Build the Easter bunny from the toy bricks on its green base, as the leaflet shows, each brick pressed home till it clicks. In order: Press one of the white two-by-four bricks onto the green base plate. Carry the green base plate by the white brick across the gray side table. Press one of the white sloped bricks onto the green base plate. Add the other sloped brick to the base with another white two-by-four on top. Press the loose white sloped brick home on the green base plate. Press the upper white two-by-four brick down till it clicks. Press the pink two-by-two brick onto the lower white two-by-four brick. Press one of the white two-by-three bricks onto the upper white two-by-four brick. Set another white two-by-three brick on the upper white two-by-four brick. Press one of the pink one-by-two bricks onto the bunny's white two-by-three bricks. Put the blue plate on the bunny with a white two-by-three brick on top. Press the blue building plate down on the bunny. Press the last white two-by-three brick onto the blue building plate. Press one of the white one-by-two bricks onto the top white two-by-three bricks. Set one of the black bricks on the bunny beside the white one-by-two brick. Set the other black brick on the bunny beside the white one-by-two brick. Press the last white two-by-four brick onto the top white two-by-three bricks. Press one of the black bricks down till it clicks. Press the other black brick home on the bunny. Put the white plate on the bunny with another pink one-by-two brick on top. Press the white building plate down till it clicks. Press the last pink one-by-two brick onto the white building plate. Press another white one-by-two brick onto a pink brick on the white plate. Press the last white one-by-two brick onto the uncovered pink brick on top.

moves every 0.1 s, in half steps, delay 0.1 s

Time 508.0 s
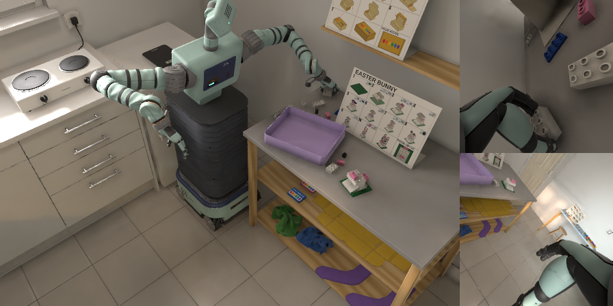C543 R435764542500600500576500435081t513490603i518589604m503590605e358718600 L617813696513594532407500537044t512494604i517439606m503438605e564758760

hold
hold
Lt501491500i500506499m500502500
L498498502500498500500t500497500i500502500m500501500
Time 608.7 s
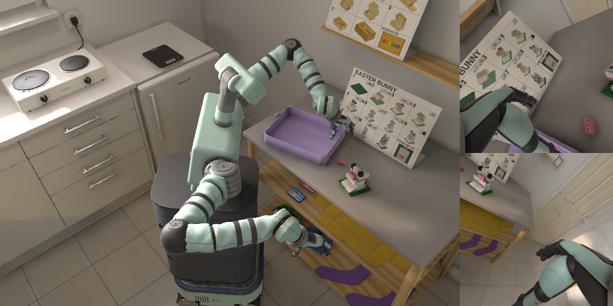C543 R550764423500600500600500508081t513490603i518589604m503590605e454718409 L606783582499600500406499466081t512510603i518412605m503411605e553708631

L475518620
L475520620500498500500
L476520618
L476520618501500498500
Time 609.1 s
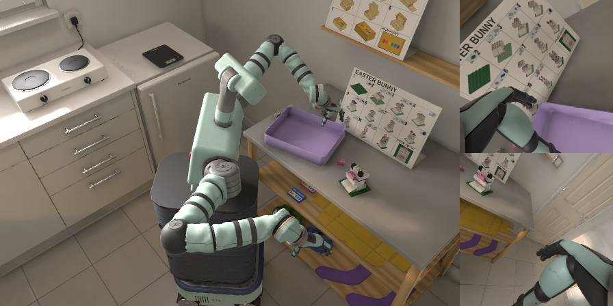C543 R550764423500600500600500508081t513490603i518589604m503590605e454718409 L602788609499600500406499465081t512510603i518412605m503411605e537713650

L476520618
L479518618
L483518619
L492520617
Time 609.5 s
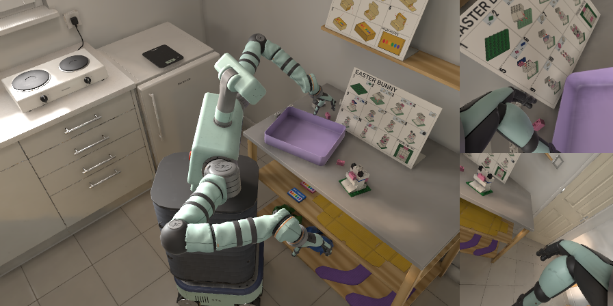C543 R550764423500600500600500508081t513490603i518589604m503590605e454718409 L598793635500600500406500465081t512510603i518412605m503411605e519717661

L500520619
L506520618
L509520613
L508524592
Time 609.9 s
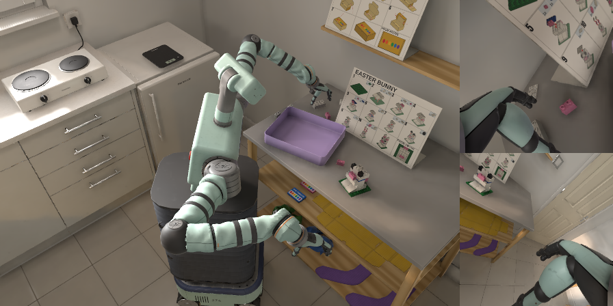C543 R550764424500600500600500508081t513490603i518589604m503590605e455718409 L599798662499600500406499465081t512510603i518412605m503411605e513719663

L506526566501498498500e526506494
L503524537e525502493
L500516510
L500506500500500500500
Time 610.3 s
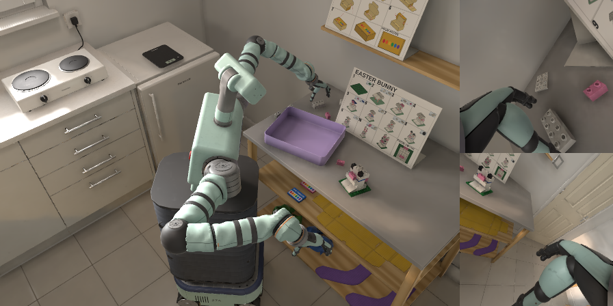C543 R550764424500600500600500508081t513490603i518589604m503590605e455718409 L601804674500600500406500465081t512510603i518412605m503411605e517720663

L498500499
hold
hold
hold
hold
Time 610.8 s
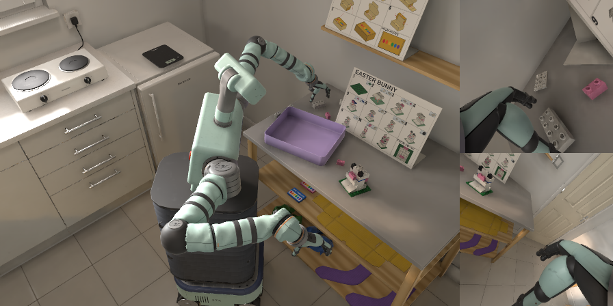C543 R550764424500600500600500508081t513490603i518589604m503590605e455718409 L601805674500600500406500465081t512510603i518412605m503411605e518720662

L500496497
L501496496
hold
hold
hold
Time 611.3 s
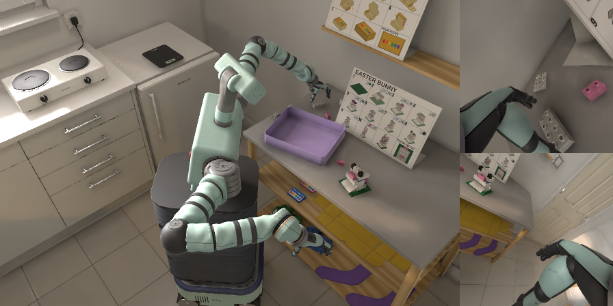C543 R550764424500600500600500508081t513490603i518589604m503590605e455718409 L601805674500600500406500465081t512510603i518412605m503411605e518720662

L496502499t500490501i500505501m500505500
L492508497
L492520497t500492501i500505500m500505500
L494528498t500494500i500504500m500505500
L496524499t500494500i500504500m500505500
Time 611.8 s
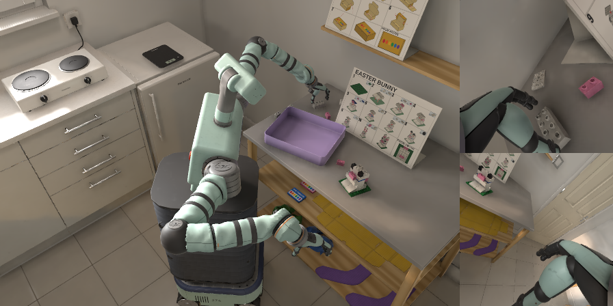C543 R550764424500600500600500508081t513490603i518589604m503590605e455718409 L600808673500600500406500465071t513500604i518417606m503416605e519721662

L497516500t500494500i500505500m500505500
L497506500t500494500m500505500
Lt500499500i500499500m500505500
L498498499t500496500i500502500m500501500
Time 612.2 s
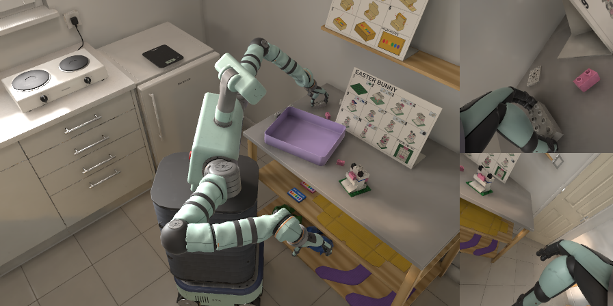C543 R550764424500600500600500508081t513490603i518589604m503590605e455718409 L600812674500600500406500465061t513495604i518422605m503422605e521722662

Lt500492500i500505500m500502500
Lt501487500i500508501m500503500
hold
L498496499t501487500m500505500
L498484499500502500500i499508500
L497470493501504498500
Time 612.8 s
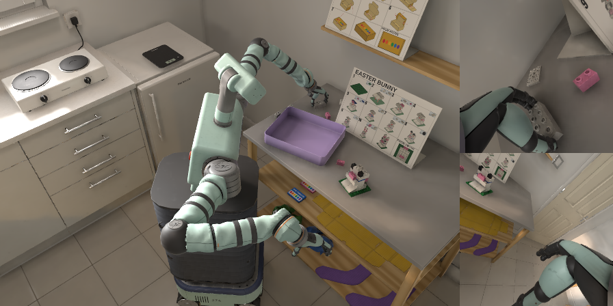C543 R550764423500600500600500508081t513490603i518589604m503590605e455718409 L600812673500600500406500465060t513494605i518422606m503422605e521722662

L497454470501514498500
L495444445500526500500
L494444416499540502500
L496448393497550500500
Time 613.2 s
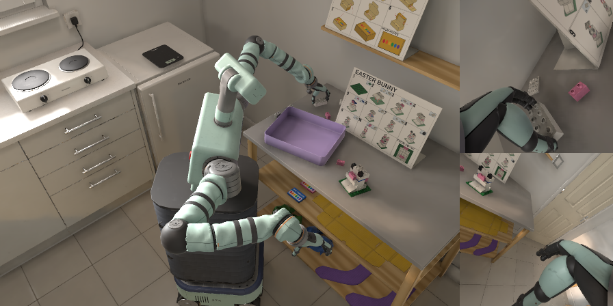C543 R550764424500600500600500508081t513490603i518589604m503590605e454718409 L599804667500600501403500475059t513494605i517423605m503422605e515720663

L496450383498556499500
L494452379500558500500
L494452379499558502500
L494452379499558502500
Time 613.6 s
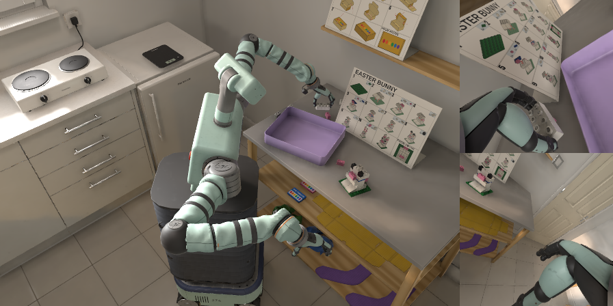C543 R550764424500600500600500508081t513490603i518589604m503590605e455718409 L598793643501600501401500516059t513494605i517423605m503422605e511718664

L494450379497558500500
L494452379497556500500
L501458380499554502500t499488499i500507501
L508466380499548502500e571484470
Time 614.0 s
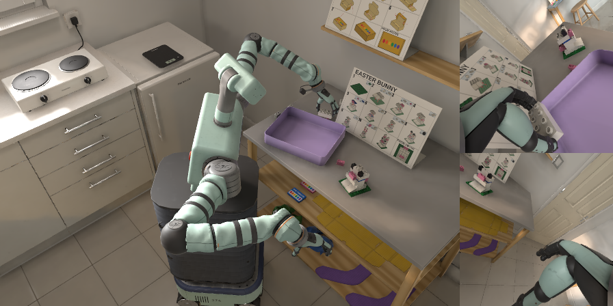C543 R550764423500600500600500508081t513490603i518589604m503590605e455718409 L596783616501600501417500556059t513494605i517423605m503422605e516716662

L522478380497538500500
L534490381497528500500
L541498382497524500500
L546502382498522499500
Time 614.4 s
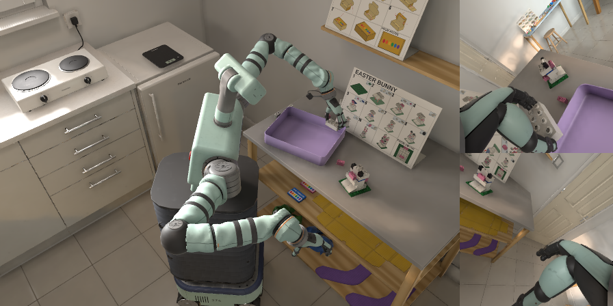C543 R550764423500600500600500508081t513490603i518589604m503590605e455718409 L601778590500600500438500578059t512494604i518422606m503422605e533713653

L546502382498520499500
L546502382498520499500e585510413
L546502382498520499500
L546502385498518499500
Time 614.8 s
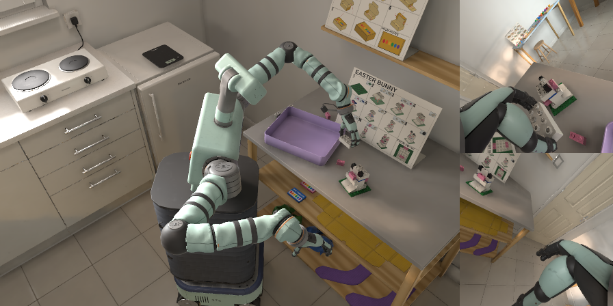C543 R550764423500600500600500508081t513490603i518589604m503590605e454718409 L611779563499600500452499588059t512494604i518422606m503422605e553715635

L540508398498516499500
L531512416500514497500t501488499
L520512448498508496500
L509510477497502498500
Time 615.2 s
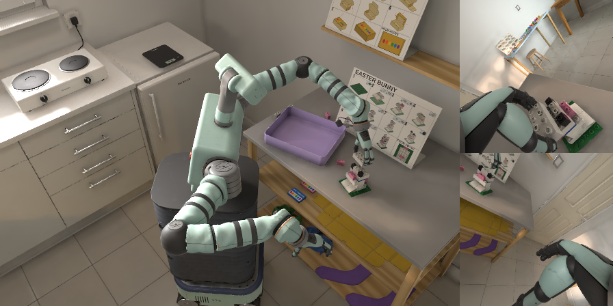C543 R550764423500600500600500508081t513490603i518589604m503590605e454718409 L619781540499600501464499593059t512494604i518422606m503422605e565722615

L502506494
hold
hold
hold
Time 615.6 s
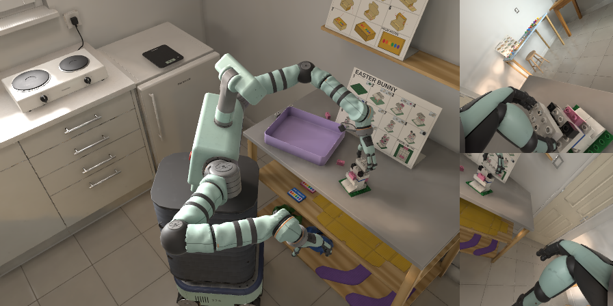C543 R550764423500600500600500508081t513490603i518589604m503590605e454718409 L620783536499600499465500594059t512494604i518422606m503422605e566724612

hold
L498498503
L496498505
hold
L498496503
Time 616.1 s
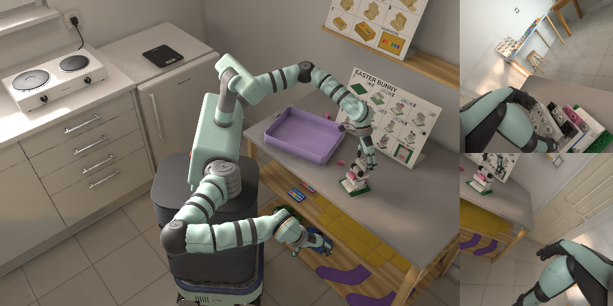C543 R550764423500600500600500508081t513490603i518589604m503590605e454718409 L620783537500600499465501594059t512494604i518422606m503422605e566724612

hold
Lt502488500
L498498503
L498504506
L498512506e501506498
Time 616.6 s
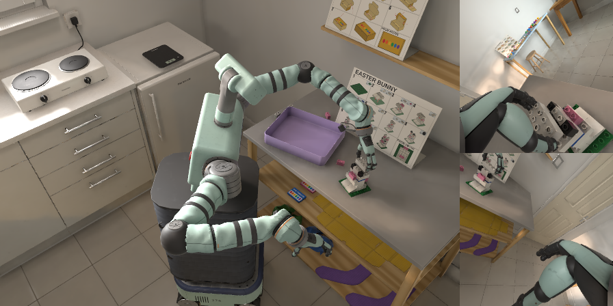C543 R550764423500600500600500508081t513490603i518589604m503590605e454718409 L620784537500600499465501594059t513494604i518422606m503422605e566724613

L498518503498500499500e502508497
L496520502
L494518501
L494512501
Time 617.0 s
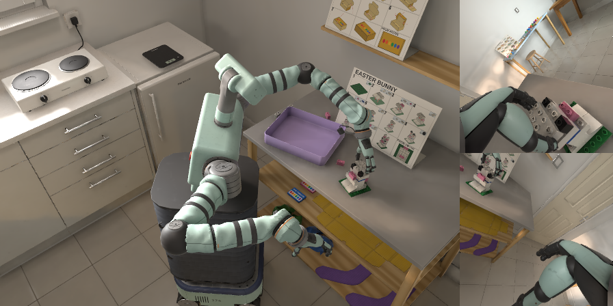C543 R550764423500600500600500508081t513490603i518589604m503590605e454718409 L620788537500600499465501594059t513494605i518422606m503422605e566725613

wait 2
Lt500488499
hold
Lt500491500i500506500m500503500
Lt500497500i500502500m500501500
Lt500501500i500499500m500499500
Lt500501500i500499500m500499500
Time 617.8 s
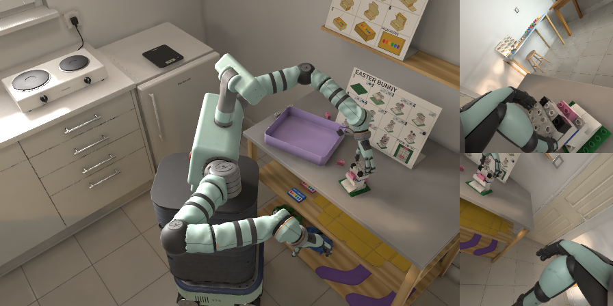C543 R550764423500600500600500508081t513490603i518589604m503590605e454718409 L620789537500600499465501594062t513495604i518421605m503421605e567726613

L498496503t500502500i500498500m500498500
L498474503t500502500i500498500m500498500
L495454506t500506500i500496500m500496500
L481466536503500500500t500507500m500497500
L470488562503498500500t500505500i500499500m501500500
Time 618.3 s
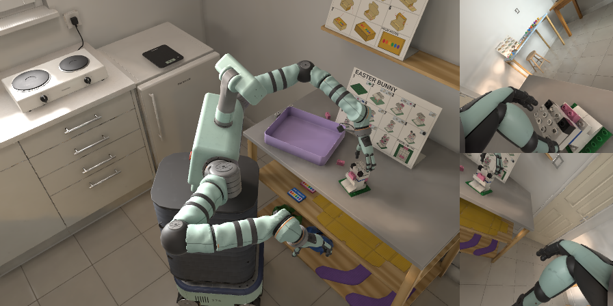C543 R550764423500600500600500508081t513490603i518589604m503590605e454718409 L619784539500600499465501594070t513499604i518417605m503418605e566724614

L479506546i500502500
L492516519m500501500
L498526503e505510494
L498532499
